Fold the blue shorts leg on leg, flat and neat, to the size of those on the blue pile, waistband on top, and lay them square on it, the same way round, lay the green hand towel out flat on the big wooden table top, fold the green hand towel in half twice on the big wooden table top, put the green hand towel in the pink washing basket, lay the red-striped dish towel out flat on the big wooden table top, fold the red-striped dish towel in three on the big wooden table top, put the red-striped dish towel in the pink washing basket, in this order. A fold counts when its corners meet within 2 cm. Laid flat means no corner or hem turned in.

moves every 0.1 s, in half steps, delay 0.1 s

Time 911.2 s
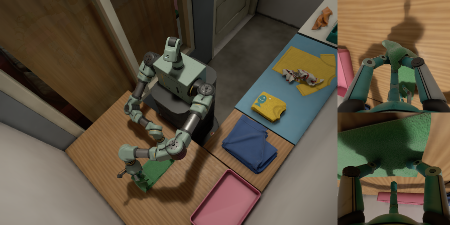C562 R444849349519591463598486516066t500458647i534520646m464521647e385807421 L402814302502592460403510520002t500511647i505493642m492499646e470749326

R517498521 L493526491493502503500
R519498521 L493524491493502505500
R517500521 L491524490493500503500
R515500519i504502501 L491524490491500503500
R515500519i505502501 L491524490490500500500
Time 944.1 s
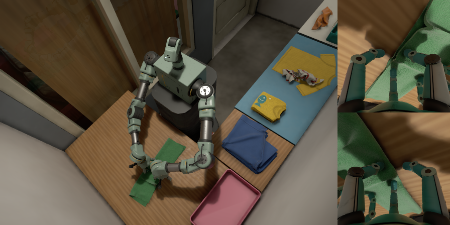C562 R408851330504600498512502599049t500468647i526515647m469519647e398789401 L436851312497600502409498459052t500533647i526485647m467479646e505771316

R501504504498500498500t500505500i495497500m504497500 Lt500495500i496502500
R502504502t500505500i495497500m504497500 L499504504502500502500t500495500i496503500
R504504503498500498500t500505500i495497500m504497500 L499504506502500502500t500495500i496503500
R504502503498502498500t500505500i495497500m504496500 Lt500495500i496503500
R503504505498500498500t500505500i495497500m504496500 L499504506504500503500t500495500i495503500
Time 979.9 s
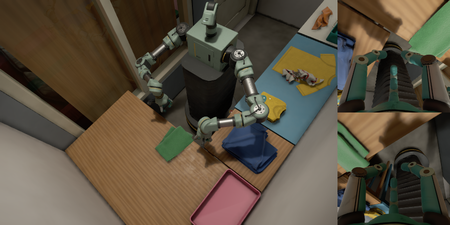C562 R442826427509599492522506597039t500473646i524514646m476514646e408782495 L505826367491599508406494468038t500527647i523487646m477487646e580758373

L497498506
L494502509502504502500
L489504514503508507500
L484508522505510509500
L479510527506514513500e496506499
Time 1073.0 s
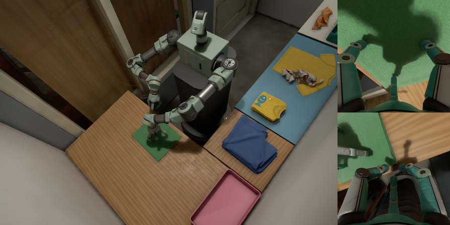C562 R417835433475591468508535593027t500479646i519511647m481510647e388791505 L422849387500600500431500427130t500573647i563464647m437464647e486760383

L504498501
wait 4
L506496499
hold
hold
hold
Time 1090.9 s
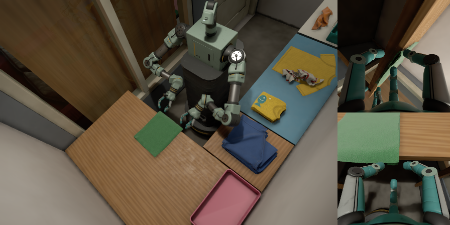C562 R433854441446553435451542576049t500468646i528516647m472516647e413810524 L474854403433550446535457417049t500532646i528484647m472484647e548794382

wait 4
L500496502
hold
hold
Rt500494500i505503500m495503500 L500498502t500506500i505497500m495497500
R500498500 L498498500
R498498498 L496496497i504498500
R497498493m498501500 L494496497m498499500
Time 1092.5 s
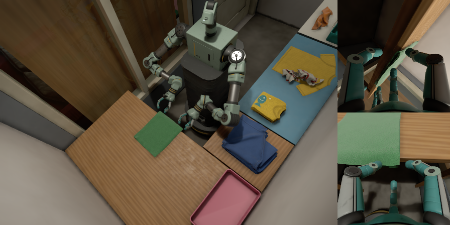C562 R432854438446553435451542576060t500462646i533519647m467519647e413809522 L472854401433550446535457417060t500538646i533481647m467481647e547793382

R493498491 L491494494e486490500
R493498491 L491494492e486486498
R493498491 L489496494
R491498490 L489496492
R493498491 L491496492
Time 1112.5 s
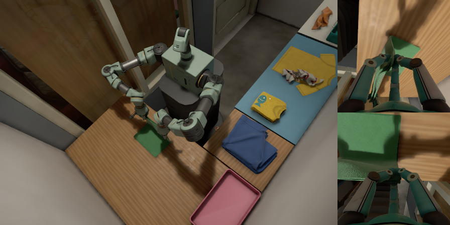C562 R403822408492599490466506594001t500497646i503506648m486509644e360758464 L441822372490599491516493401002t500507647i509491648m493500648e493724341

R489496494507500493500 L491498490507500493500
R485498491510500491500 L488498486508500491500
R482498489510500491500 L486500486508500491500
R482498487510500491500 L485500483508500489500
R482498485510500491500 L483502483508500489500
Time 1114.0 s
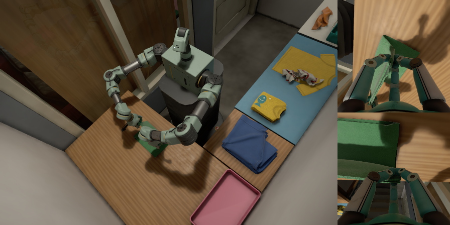C562 R391829397511599513466491594001t500497646i502506648m486509644e363764456 L430829360513599511516508402002t500507647i509490649m493500648e484738341

R485524483510500491500 L485524483508500491500e475554504
R485524483508500491500 L485526483508500491500e473558506
R485526483507500493500 L485526483506500491500
R485526483507500493500 L485526483506500491500
R486526486509500493500 L486526486505500493500
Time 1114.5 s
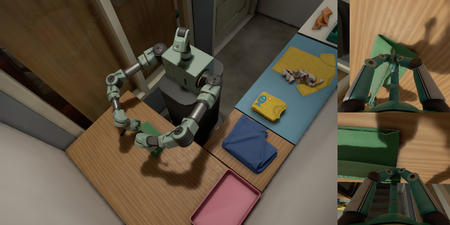C562 R388835393517597519465487593001t500497646i502506648m486509644e366768451 L427835356520597516517513402002t500507647i509490649m493500648e479747342

R486524487507500493500 L488526486505500493500e473550514
R488526486507500495500 L488526486505500493500
R488526486507500495500 L488526486505500493500
R490524488507500495500 L490524488505500493500
R491522492507500495500 L491522490505500495500
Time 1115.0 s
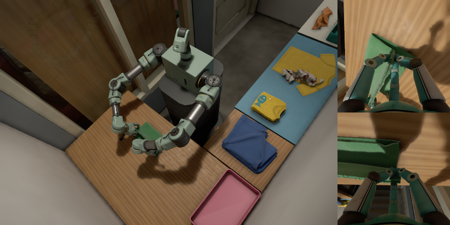C562 R385842390521594525464483592001t500497646i502506648m486509644e370772445 L424841353526594521518516403002t500507647i509490649m493500648e473757345

R493516495 L495518493e479544515
R497512495502500498500 L497512495502500498500e486536512
R498504498 L500506498e488528508
R502502500
hold
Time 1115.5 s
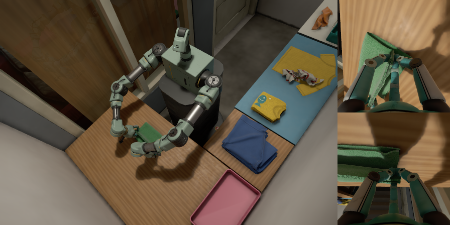C562 R384845389523593527464482592001t500497646i502506648m486509644e373775442 L423844352528593523518518403002t500507647i509490649m493500648e472762347

hold
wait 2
L502498500500500498500
R500500500502500498500 L498500498503500496500
R496504497505500497500 L497504495503500494500e478530521
R497508495507500495500e525522472 L495508495503500494500e477538527
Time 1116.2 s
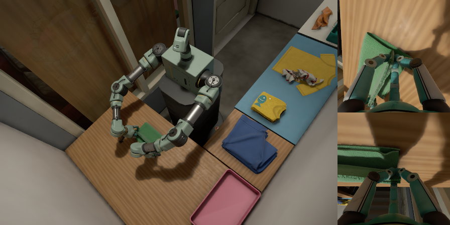C562 R383845389524593528464482591001t500497646i502506648m486509644e373775441 L422845351529593523518519403002t500507647i509490649m493500648e470763348

R495510495507498495500e529524472 L497510495503500494500e475540526
R497508495505498495500e529524472 L495508493505500495500e470538532
R494508497505500497500e529518470 L497508493505500495500e470536532
R498504498505500497500e526512476
R500502502e519510485 L502502500
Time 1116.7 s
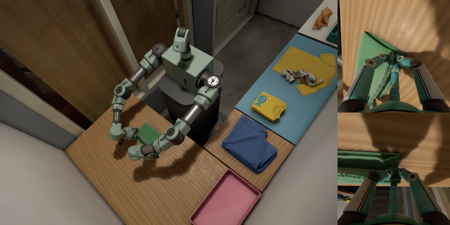C562 R382847387527591532463479590001t500497646i502506648m486509644e378779437 L421847350533591527519521404002t500507647i509490649m493500648e466770353

hold
hold
hold
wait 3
R500498500 L502498502
R498498498 L502498500
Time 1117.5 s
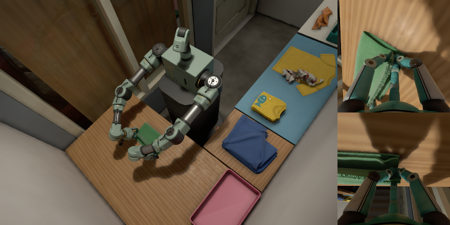C562 R382848387527590533463479590001t500497646i502506648m486509644e379779437 L420847349533591526519521404002t500507647i509490649m493500648e466770353

R499498496e518510487 L502498500500502498500e489522518
R498498498e516512490 L502498500
Re513510492
hold
hold
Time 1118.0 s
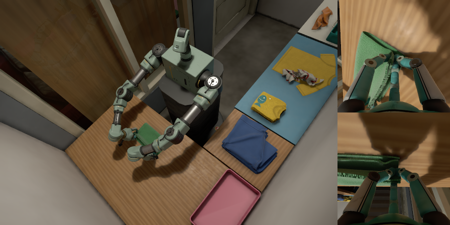C562 R381848386527590533463479590001t500497646i502506648m486509644e380781435 L420847349534590526519521404002t500507647i509490649m493500648e465773354

hold
R504496503498500500500
hold
R502496502t500524482i469478469m525485481 L504496501500500502500t500488493i482515487m520508487
Rt500510491i483486483m516490490 L504496501500498502500t500497497i492509493m509501493
R500494502t500489499i506500496m501499499 L502494500t500511500i505501497m494493498
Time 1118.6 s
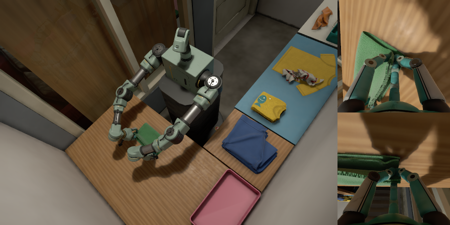C562 R381848386527591532463479590002t500496646i502506647m486508644e380781436 L420847349533591526519521404003t500507646i509490648m492500648e465772354

R500492500t500484500i518507499m494504502 L502494500t500515500i512498498m487488499
Rt500481501i520509500m492505503 Lt500518501i513497499m485487500
R500494500t500484501i519509501m492506503 L502494500t500511500i511496500m487489500
R502494500t500493501i507503501m496502502 L502494500t500504500i504498500m495496500
R502492500i501500501m499500501 L502492500
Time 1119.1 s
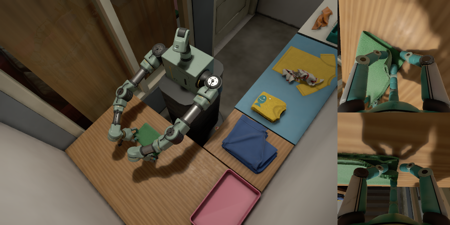C562 R380847386527591532463479590036t500475646i524513646m478513647e380780435 L420847348533591527519521404035t500525646i522488646m478487646e465772354

R502490502i497499501m501499500 L502490500t500499500
R500488502t500501500 L502488502m501501500
R500486502 L502486502500500502500e495508505
R500484500 L502484502
R502480500 L502480500
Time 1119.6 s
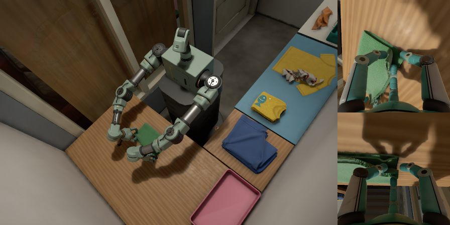C562 R380845386527591532463479590033t500476647i521512647m479512647e380779435 L419845348532591527519521404034t500525646i522488646m479488646e465772354

R502478500 L502478498500500500500
R502474502500500502500 L502474500
R500470502 L502472500
R500468502497500504500 L504468501497500504500
R502466502493502505500 L504466503495500507500
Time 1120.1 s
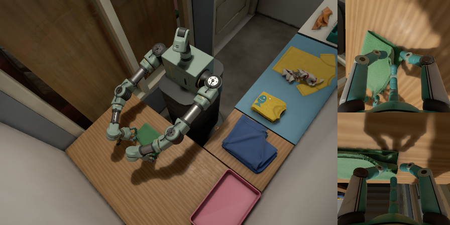C562 R380840385526591532463479591033t500476647i521512647m479512647e379776435 L419840348532591526519521404034t500525646i522488646m479488646e466769352

R503464505491502507500 L506462503492500509500
R505460505488500508500 L507460505492500511500
R507458507488500510500 L509460508492500511500
R509460510488500510500 L509460510492500511500
R510462512490500509500 L511462510492500511500
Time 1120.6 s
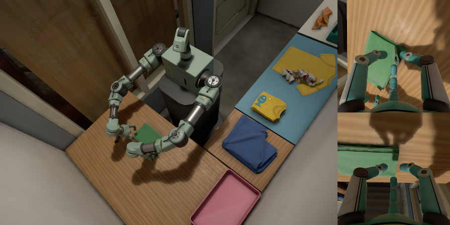C562 R380833386520595524465484592033t500476647i521512647m479512647e372772442 L420832348525595521518517403034t500525646i522488646m479488646e474762345

R510466512491500507500 L511464510492500511500
R509470510493500507500 L511472510492500509500
R507482507 L507482507
R506490503498500502500
hold
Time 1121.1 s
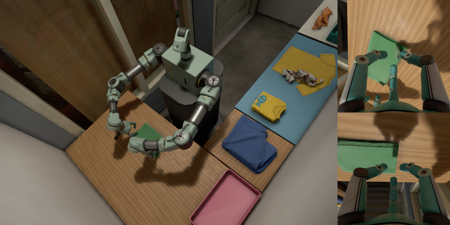C562 R382828387516597519465487593033t500476647i521512647m479512647e369769446 L421827350520597516517513402034t500525646i522488646m479488646e479758342

L502498500
hold
hold
L503498505
R504498503 L505498509
R508500503 L506500513
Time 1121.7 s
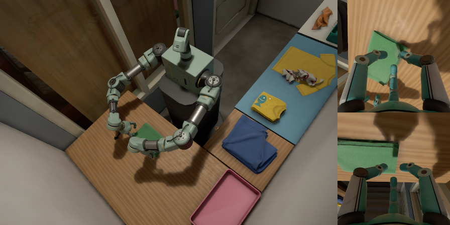C562 R382828387517597519465488593033t500476647i521512647m479512647e369769447 L421828350520597516517513402034t500525646i522488646m479488646e479758342

R510502504502500502500 L508502515498500500500
R512502502 L507504517498500498500
R512504502 L507504519
R512504502 L507504521498500498500
R512506502502500502500 L509506522
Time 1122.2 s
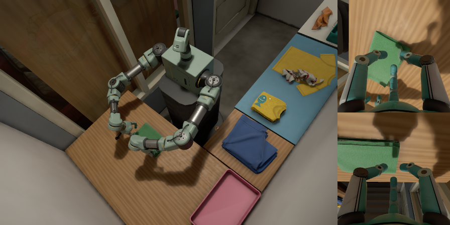C562 R383829387516597520465487593033t500476647i521512647m479512647e369770446 L422829352521597515517512402034t500525646i522488646m479488646e479758342

R512506502 L509506522496500497500
R512506502 L509506520
R512506502502500502500 L507506517
R511506504 L505508517498500500500
R511508504 L506510515496500499500
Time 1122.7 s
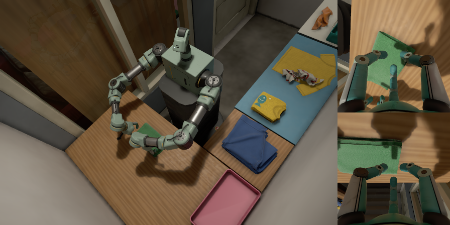C562 R385831387514597521465485593033t500476647i521512647m479512647e370771445 L423831357522597514517510402034t500525646i522488646m479488646e479759342

R510508504500500502500 L506510515496500497500
R510510504 L506508513
R508508501502500502500 L506508511498500498500
R508510503502500502500 L505508507
R506508503 L505510505498500500500
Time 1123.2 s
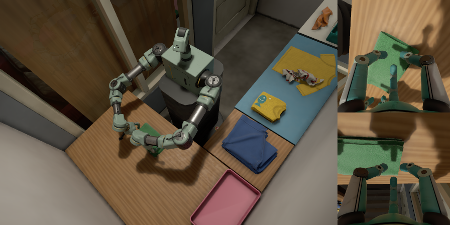C562 R387833388513597522466484592033t500476647i521512647m479512647e371772445 L424833359524596512517508402034t500525646i522488646m479488646e478760342

R506510503 L503510505
R504510503 L503512505498500500500
R505514505 L503514505
R505514505 L505514505
R505516505 L506516503
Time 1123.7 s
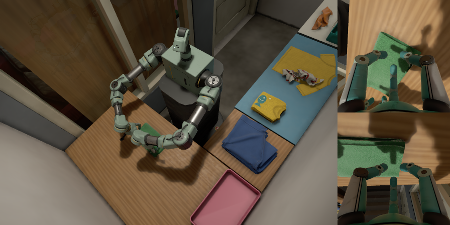C562 R388836388512597522466483592033t500476647i521512647m479512647e371775445 L424836360524596511517507402034t500525646i522488646m479488646e478762343

R504514503 L504516503
R504516503 L504518503
R504518503 L502516502
R503518505 L504516503
R503516505 L504516503
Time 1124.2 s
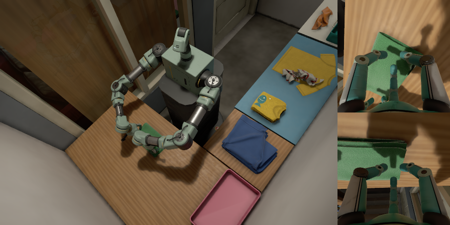C562 R388840388512597522466483592033t500476647i521512647m479512647e372778445 L425840360524596511517507402034t500525646i522488646m479488646e478765343

R504516503 L504514503
R504516503 L502514502
R504516503 L500512502
R502514502 L500510500
R498514500 L497508495
